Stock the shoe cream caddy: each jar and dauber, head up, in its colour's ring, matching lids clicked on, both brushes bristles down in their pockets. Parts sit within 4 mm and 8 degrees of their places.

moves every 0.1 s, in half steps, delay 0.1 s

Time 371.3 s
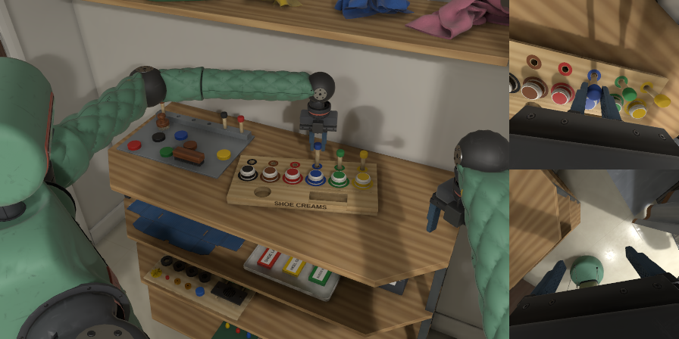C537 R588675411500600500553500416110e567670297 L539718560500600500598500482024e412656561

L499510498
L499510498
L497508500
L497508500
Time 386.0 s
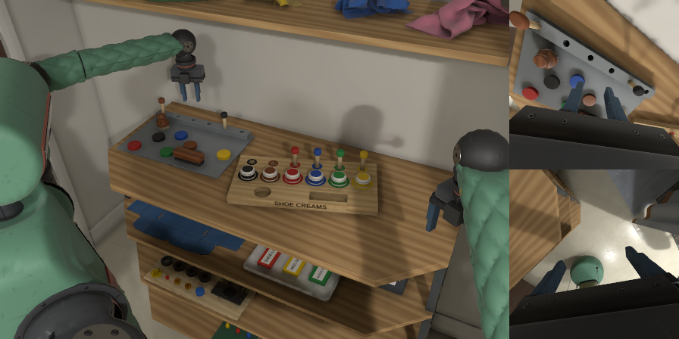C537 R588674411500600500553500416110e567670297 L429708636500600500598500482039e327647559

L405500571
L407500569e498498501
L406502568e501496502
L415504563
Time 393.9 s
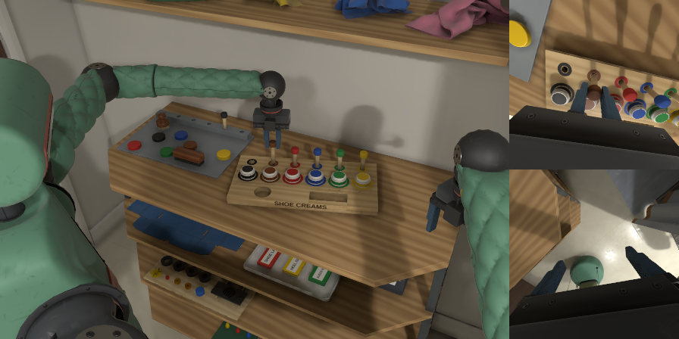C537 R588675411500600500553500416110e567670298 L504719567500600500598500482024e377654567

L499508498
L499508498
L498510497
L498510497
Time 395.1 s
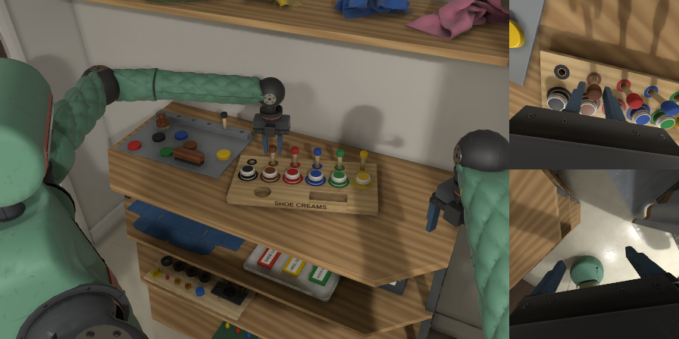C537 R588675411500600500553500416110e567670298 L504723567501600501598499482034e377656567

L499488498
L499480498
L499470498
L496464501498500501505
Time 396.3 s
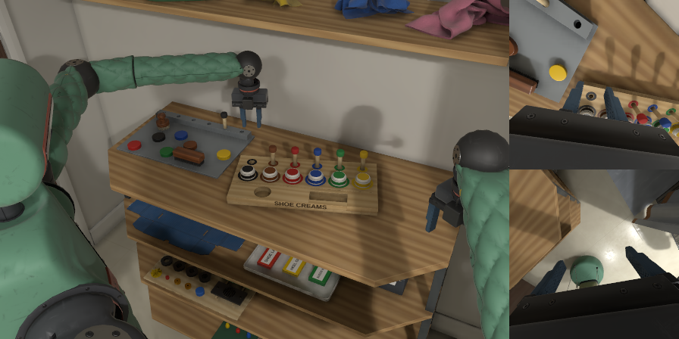C537 R588674411500600500553500415110e567670298 L484711595500600500598500482039e360650567

L431498591
L430500592e483500498
L433502590e489498499
L436502587e494500499
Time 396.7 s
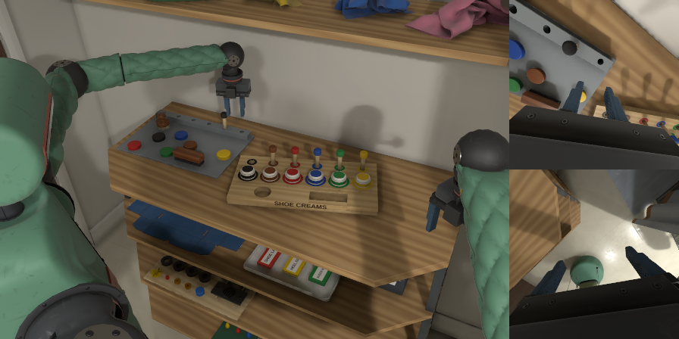C537 R588674411500600500553500416110e567670297 L470712614500600500598500481039e352649566

L447510569e503508500
L464512545e508508501
L482508522
hold
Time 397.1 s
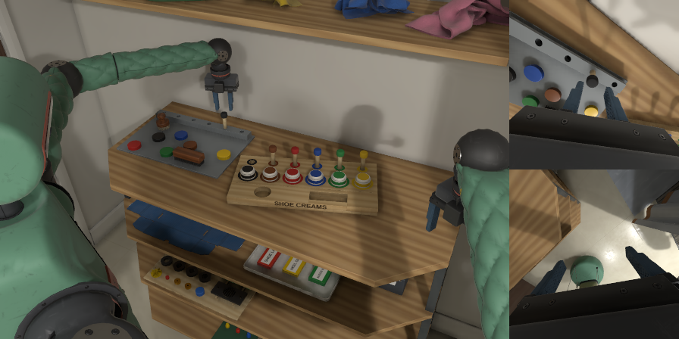C537 R588675411500600500553500416110e566670297 L462715625500600500598500481039e350650565

L499496498
hold
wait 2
L499506496
L499518496
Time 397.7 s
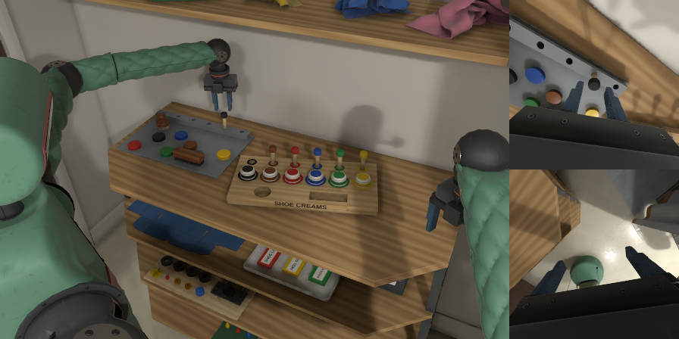C537 R588674411500600500554500416110e567670297 L462716625500600500598500481039e350650565

L499530496
L500534497
L500526497
L500516497
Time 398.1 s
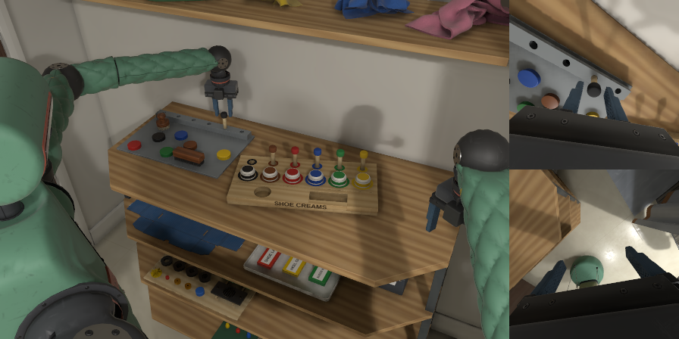C537 R588675411500600500553500416110e567670297 L462722625500600500598500481039e350652565

hold
L499498496
L499496496500500500481
hold
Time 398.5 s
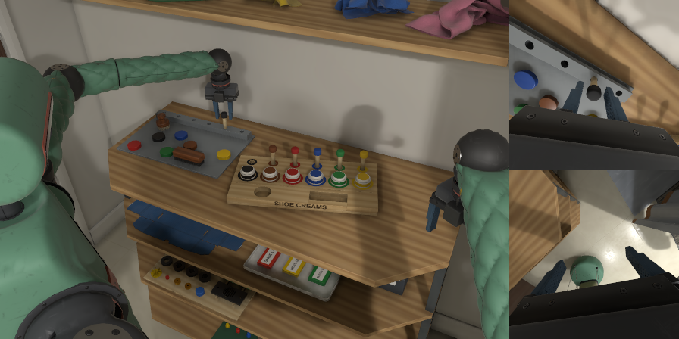C537 R588674411500600500554500416110e566670297 L462724625500600500598500481039e350652565

hold
hold
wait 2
L499486498
L499474498
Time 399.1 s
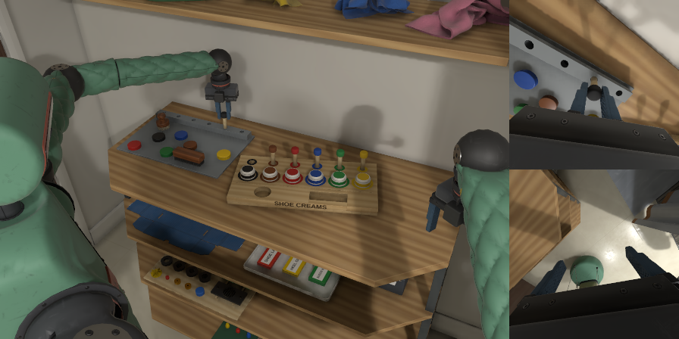C537 R588675411500600500553500416110e567670297 L462724625500600500598500481024e350652565

L500462497
L501456492
L511452469
L522454443e512486503
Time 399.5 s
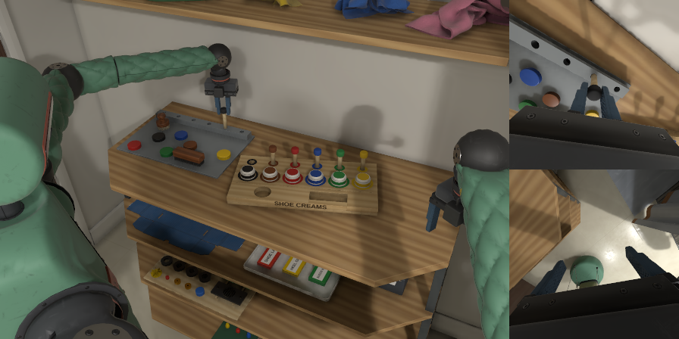C537 R588674411500600500553500416110e567670297 L462717624500600500598500481024e349651565

L536466416
L545480397
L549490386500500500500
L547494391
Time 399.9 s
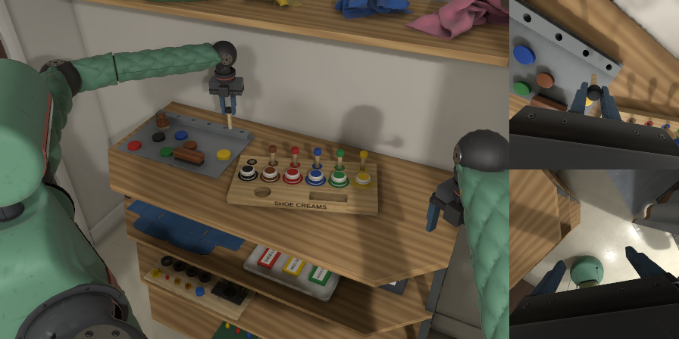C537 R588674411500600500553500415110e567671298 L470711607500600501598501481024e350649565

L549498386e534506504
L548500389e542506505
L550504388e548508506
L545510395e548510506
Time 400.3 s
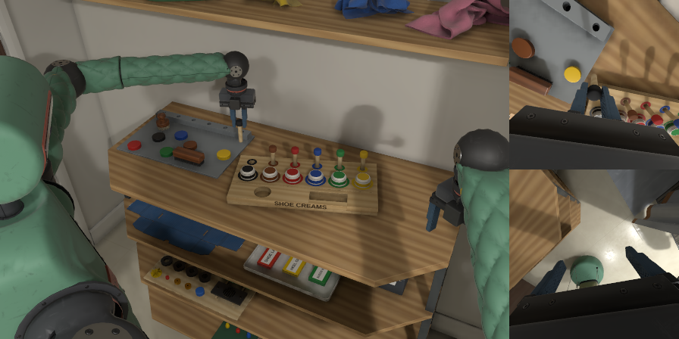C537 R588674411500600500554500416110e566670297 L480712584500600501598500481024e355650566

L534518420
L522524450
L507522477
L501506492
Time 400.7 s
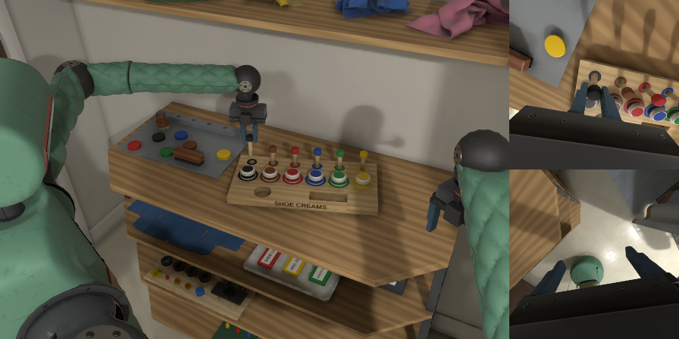C537 R588675411500600500554500416110e567670298 L486717570499600500598501481024e360652567

hold
hold
L499498496
L500500497
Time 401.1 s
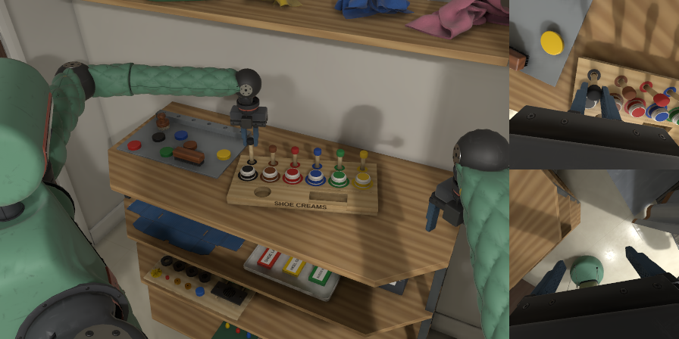C537 R588674411500600500554500416110e567670298 L486717570500600500598500481024e360652567

L500504497
L499506498
L498508497
L498508497
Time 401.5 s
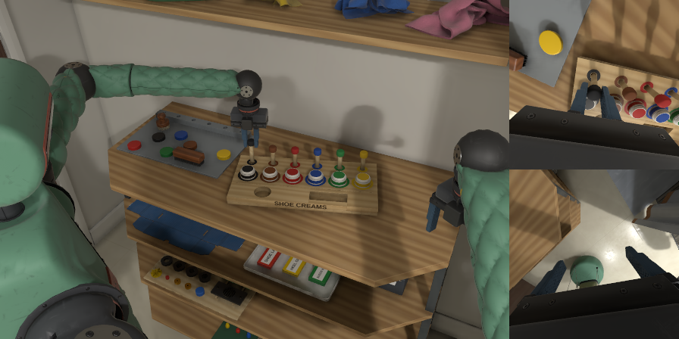C537 R588675411500600500553500416110e567670298 L486719570500600500598500481024e360652567

L499508496
L500508497
L500508497
L499508498
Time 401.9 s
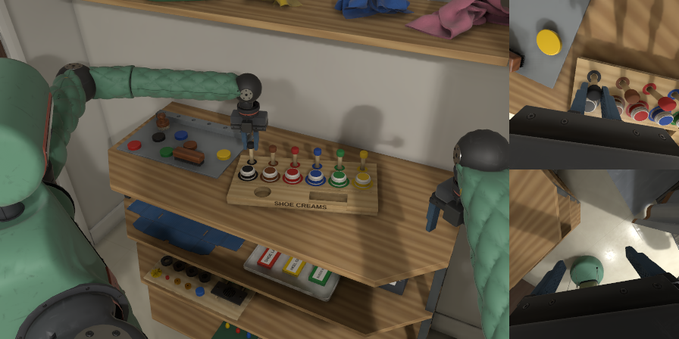C537 R588674411500600500554500416110e567670298 L486721570500600500598500481024e360653567

L499508498
L499506498502498499510
hold
L500496497500500500500
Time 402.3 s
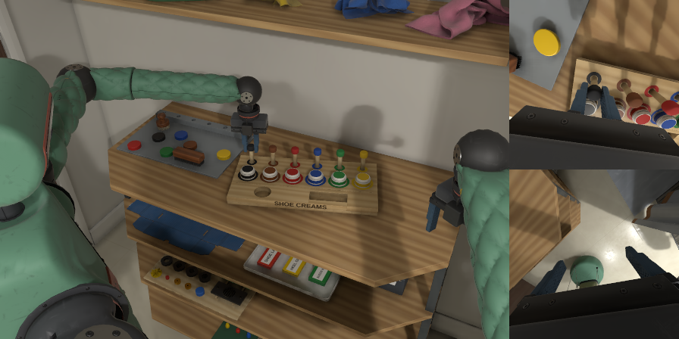C537 R588675411500600500553500416110e567670298 L486723570500600501598500482034e360654566

L500496497
hold
hold
hold
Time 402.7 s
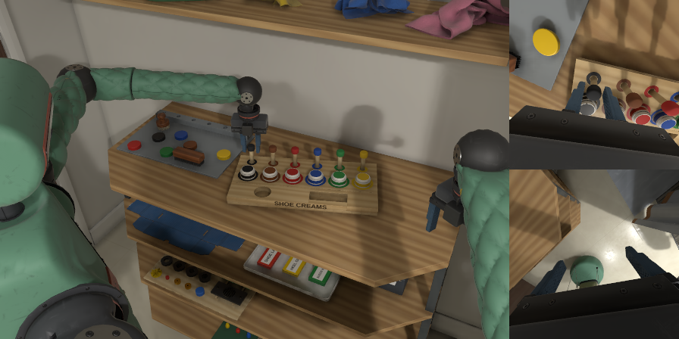C537 R588675411500600500553500416110e567670298 L487723570500600500598500481034e360654567

hold
hold
hold
hold
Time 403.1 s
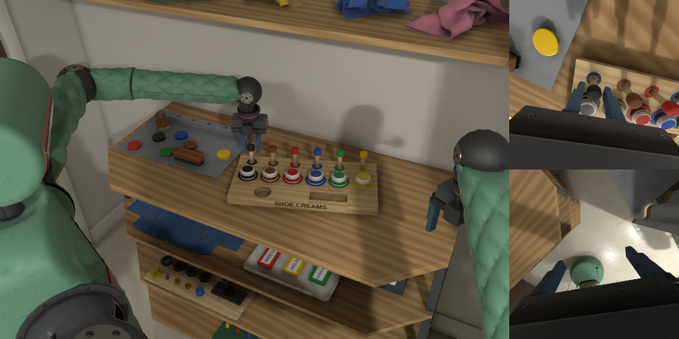C537 R588675411500600500553500416110e567670298 L486723570500600500598500482034e360654566

hold
hold
hold
hold
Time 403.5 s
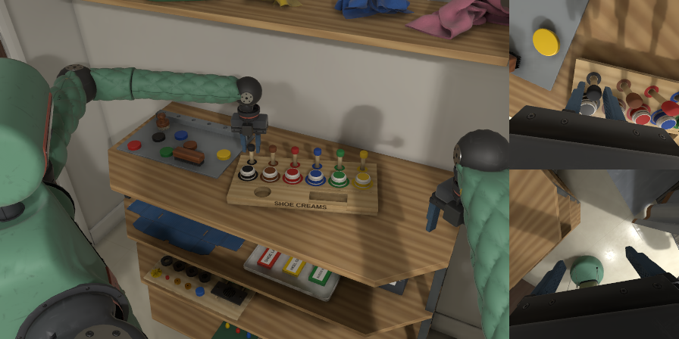C537 R588675411500600500553500416110e567670298 L486723570500600500598500482034e360654566

hold
L499488498
L499478498
L499468496
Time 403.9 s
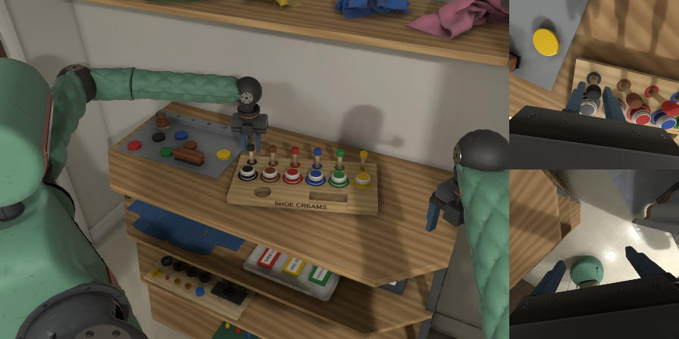C537 R588675411500600500554500416110e567670298 L486722570500600500598500482034e360653567

L496462498500500500529
L482460509
L463460524
L439474539
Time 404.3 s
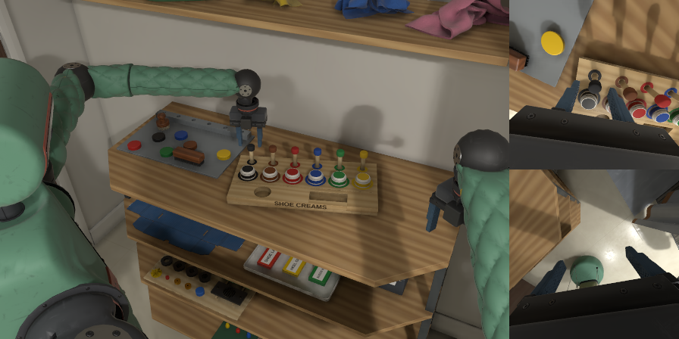C537 R588675411500600500554500416110e567670298 L484716571500600500598500481063e356651566

L425494547e447488493
L425526547
L438550540
L448570535500500500500
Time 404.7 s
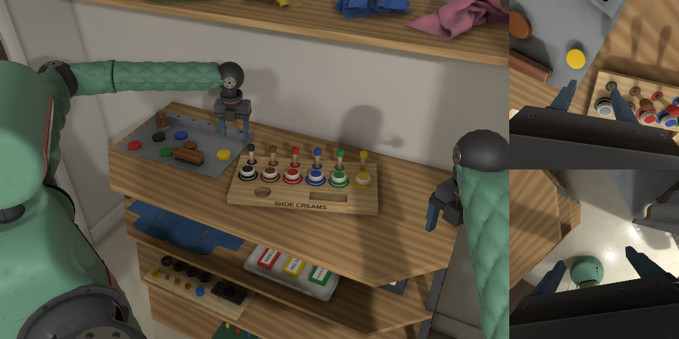C537 R588674411500600500553500415110e567671298 L471717581500600500598500481063e344650564

L456572529
L467558520
L477542513
L490522503
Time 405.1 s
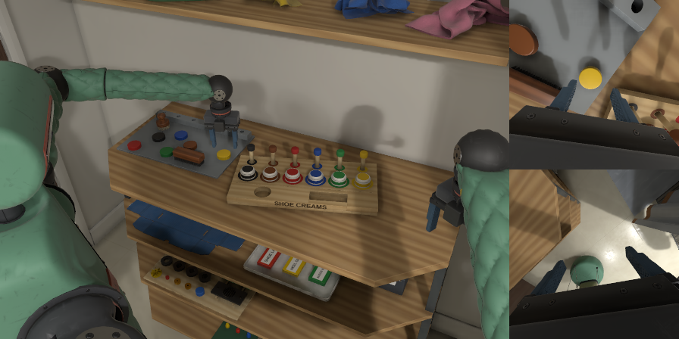C537 R588675411500600500553500415110e567671298 L463731587500600500598500482063e339653563

hold
hold
hold
L500502497
L502510499
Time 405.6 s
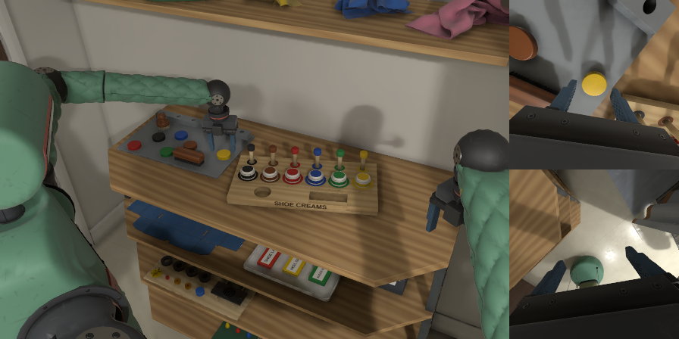C537 R588675411500600500554500416110e567671298 L462733587500600500598500482063e339653563

L500520497
L500522497
L499516498
L499508498
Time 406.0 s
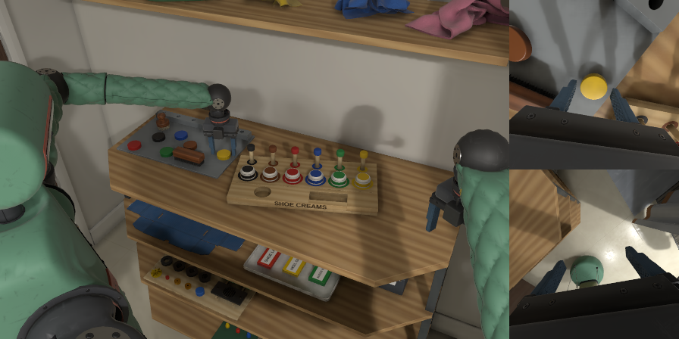C537 R588675411500600500554500416110e567671298 L462738587500600500598500482063e340655563

L499502498
hold
L499496498500500500479
hold
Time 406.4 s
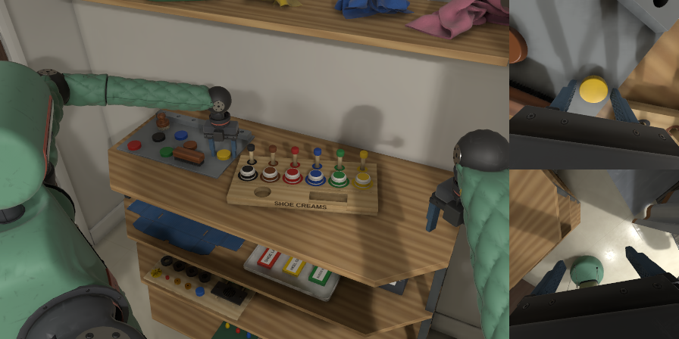C537 R588674411500600500553500416110e567671298 L462739587500600500598500482063e340655563

hold
hold
hold
hold
L500496497500500500493
L500496497500500500504
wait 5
L499490498
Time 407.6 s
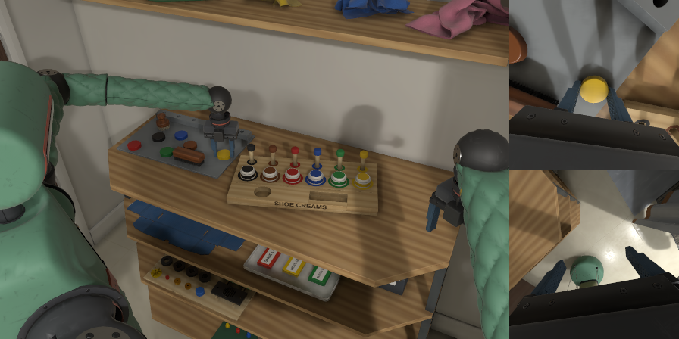C537 R588675411500600500553500416110e567671298 L462739587500600500598500482048e340655563

L500478497
L513450490
L529426482
L550410474
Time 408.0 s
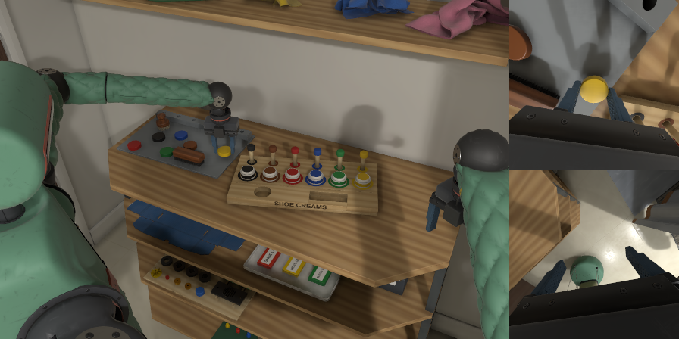C537 R588674411500600500553500416110e567671298 L465731586500600500598500482048e341654563

L563410467e561490514
L576412461e575486515
L581426458e585486515
L595450452
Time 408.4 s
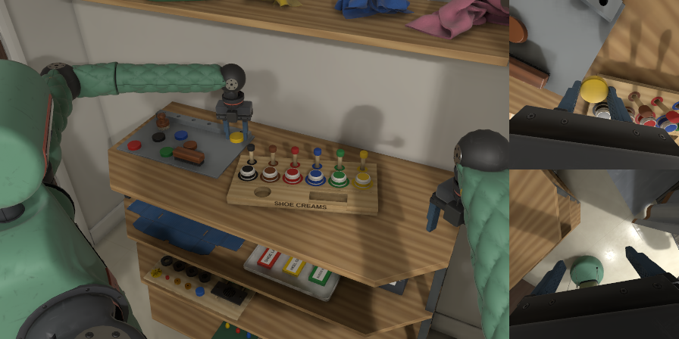C537 R588675411500600500553500416110e567671298 L479714579500600500598500482048e353650566

L604472448
L608488447
L606492448502500499500
L605494446
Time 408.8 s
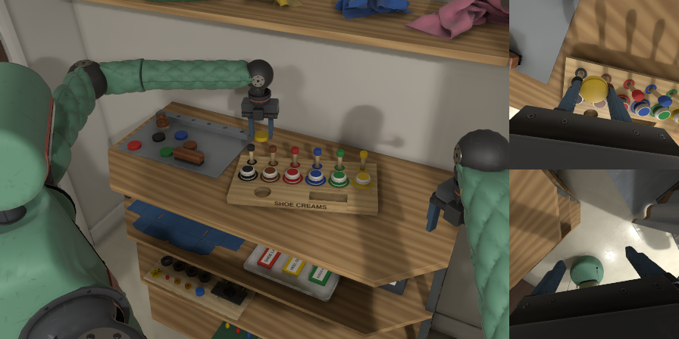C537 R588675411500600500554500416110e567671298 L501711569500600500598500482048e374652567

L604492448e618506492
L605494446e621506487
L608496447e625504482
L608502447
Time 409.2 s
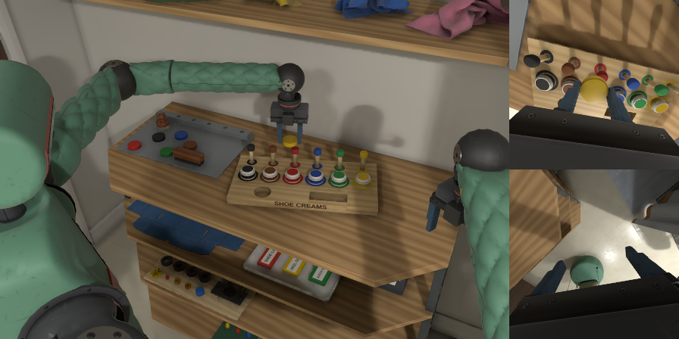C537 R588675411500600500553500416110e567671298 L523711558500600500598500481048e396652565

L606500448
L604506448
L602514449e621516460
L600522450e621516454
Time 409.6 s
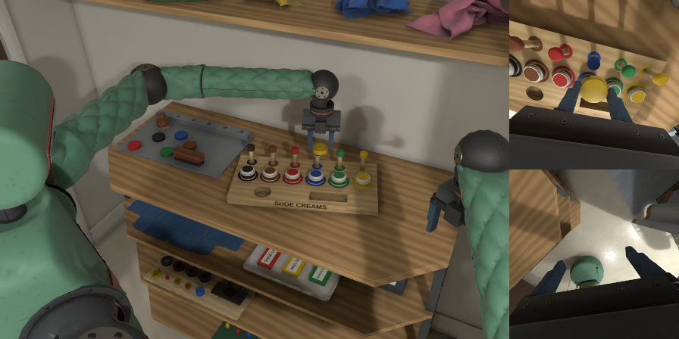C537 R588675411500600500554500416110e567671298 L545713548500600500598500482048e418654559

L603530451e624518447
L599536454e616524444
L596538454e612528439
L570540466
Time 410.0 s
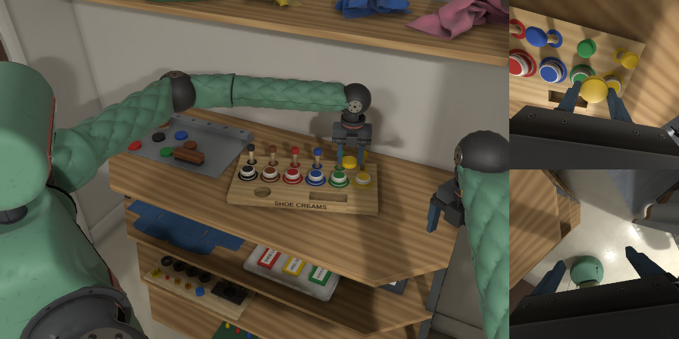C537 R588675411500600500554500416110e567671298 L566720538500600500598500481048e439657550

L540540479
L512526493
hold
L497496502
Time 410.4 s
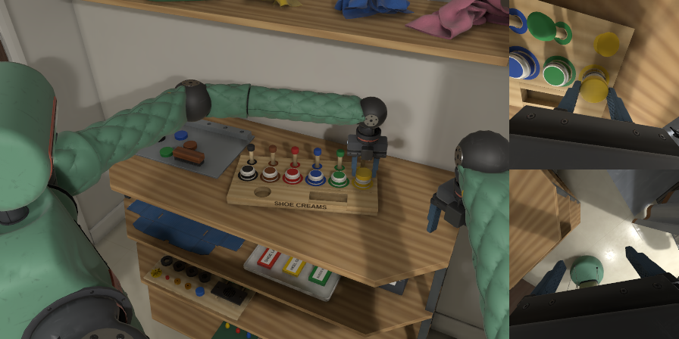C537 R588675411500600500554500416110e567671298 L571726535500600500598500482048e444660546

hold
hold
hold
L497498502
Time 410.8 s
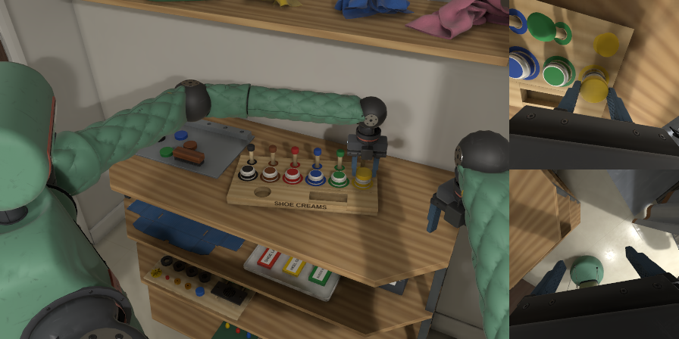C537 R588675411500600500553500415110e567671298 L572726535500600501598500481048e444660546

L495498504
hold
hold
hold
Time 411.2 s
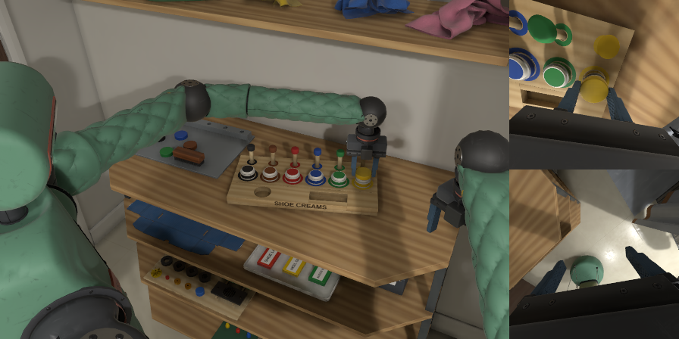C537 R588675411500600500554500416110e567671298 L571726536500600500598500482048e444660546

L498500501
L498504501
L498508501
L497510500
L497508500
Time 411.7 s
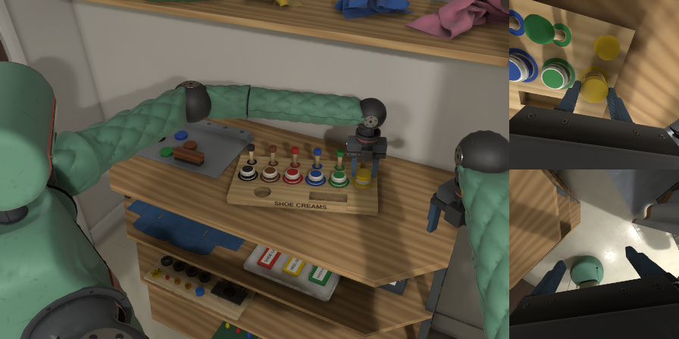C537 R588675411500600500553500416110e567671298 L572728536500600500598500482048e444661546

L497506500500502500510
hold
L497500500500500500500
hold
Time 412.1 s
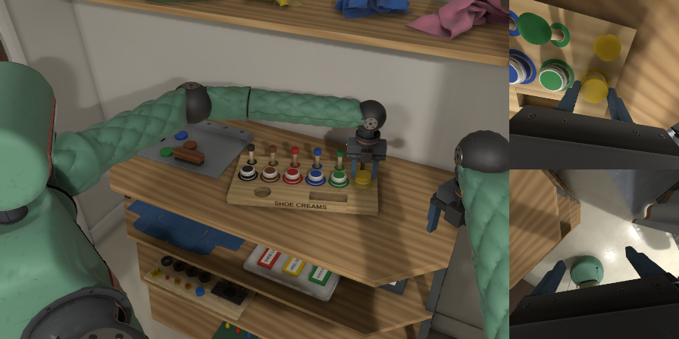C537 R588675411500600500554500416110e567671298 L572729536500600501598500481058e445662546

L497496500
L497484500
L496472501
L496474501
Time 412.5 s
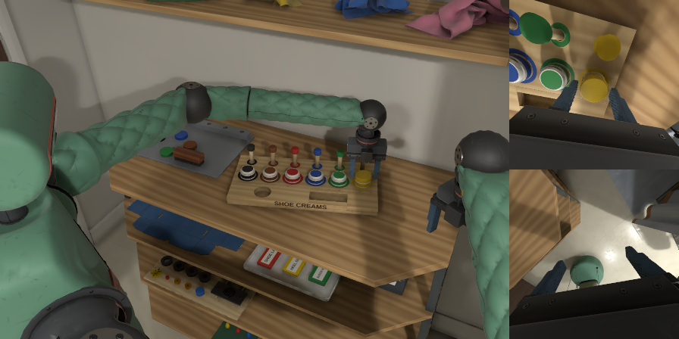C537 R588675411500600500554500416110e567671298 L572727536500600501598500481058e444661546

L497484500
hold
L498496501500500500462
hold
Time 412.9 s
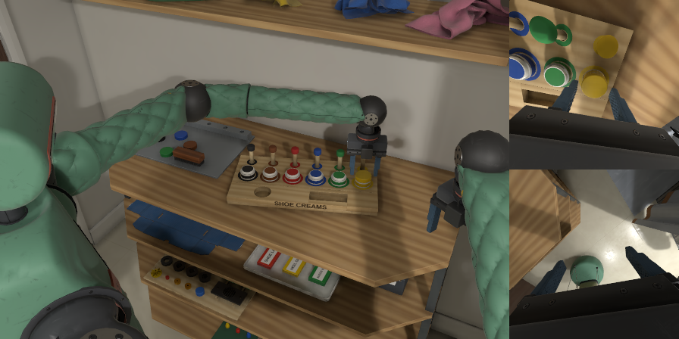C537 R588675411500600500553500416110e567671298 L571726536500600501598500481058e444660546

hold
hold
hold
hold
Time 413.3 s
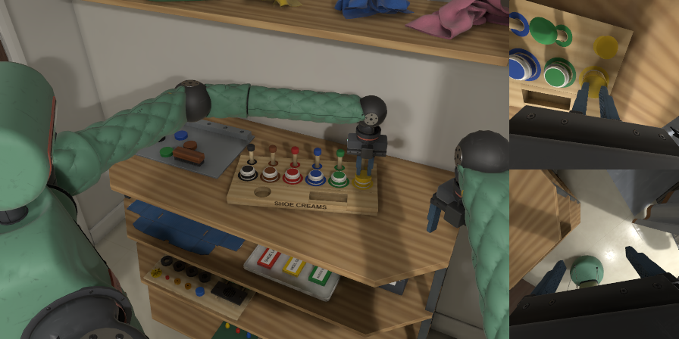C537 R588675411500600500554500416110e567671298 L571725536500600501598500481020e444660546

L497498500
L497504500
L497512500
L497518500e517512487
L497522500
L498530501
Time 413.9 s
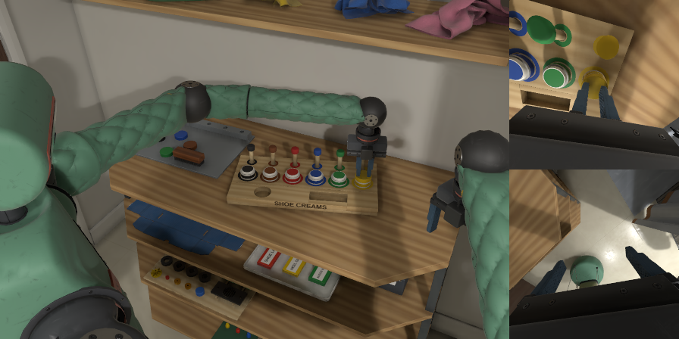C537 R588674411500600500554500416110e567671298 L571726536500600501598500481020e445660546

L498534501
L498534501
hold
hold
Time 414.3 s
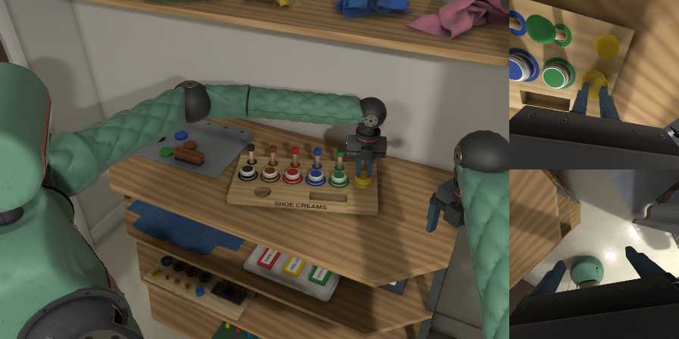C537 R588674411500600500554500416110e567671298 L571727536500600501598500481020e445661545

hold
L497518502
L497504502
L496498501
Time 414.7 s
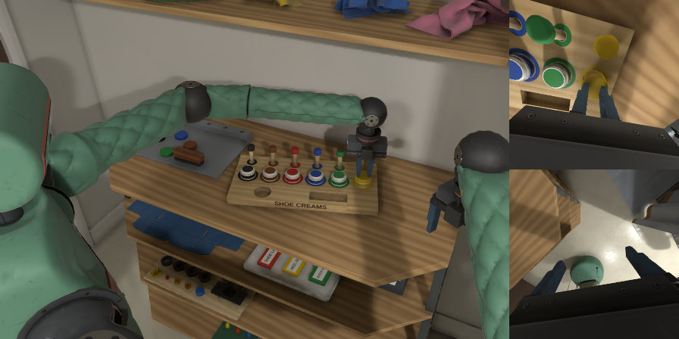C537 R588675411500600500553500416110e567671298 L572727536499600500598501481020e445661545

L493490501
L472472509
L443456518500500497540e460484526
L413452532500498497540e432484540
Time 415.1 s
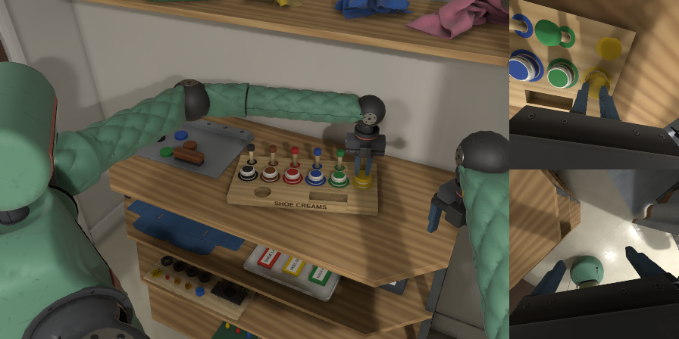C537 R589675411500600500554500416110e567671298 L567723538500600501598500481020e439658549

L398464535500496500540e422492540
L394472539500494500533e418496538
L391474542498494501500e414494536
L392474540498494501500e409496533
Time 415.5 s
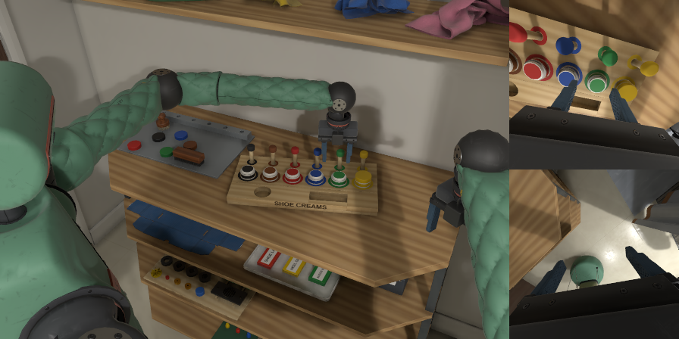C537 R588674411500600500553500415110e567671298 L546716545501600501599499484060e419655559

L391474539498494501500e411492528
L388480538500494500500
L391486539500492500500
L389494540498492501500
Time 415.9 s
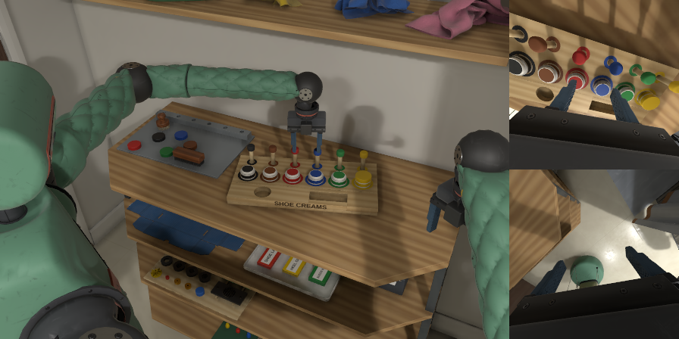C537 R588674411500600500553500416110e567671298 L524713554501600501599499489063e396653565

L389494540498492501500
L389496540500492500500e408498508
L389496540500492500500e405492505
L390496537500492500500
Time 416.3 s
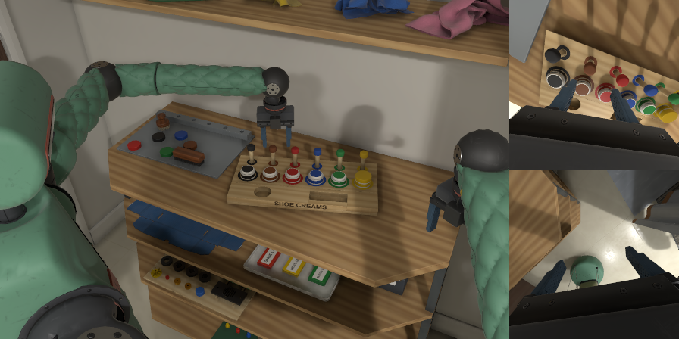C537 R588674411500600500553500416110e567671298 L501712562501600501600499495063e374652567

L388498538500492503500
L388498538500492503500
L393500538498492501500
L393502538500492500500
